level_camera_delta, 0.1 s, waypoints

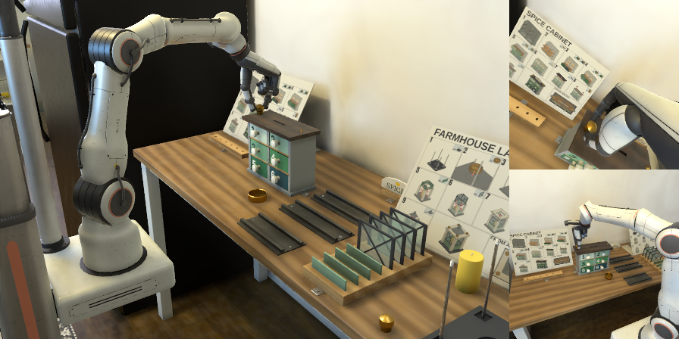R 6 461 1640, 0 100 1, 84 0 54, 14, tips 21 42 176, 22 91 179, 9 63 99, -14 58 88, -31 57 79. Base. Camera 694, -1 39 92, 100 2 0

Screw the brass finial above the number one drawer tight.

R500499500500500501498t484502500i515497500m500500498r500500500l501500499 B500499500
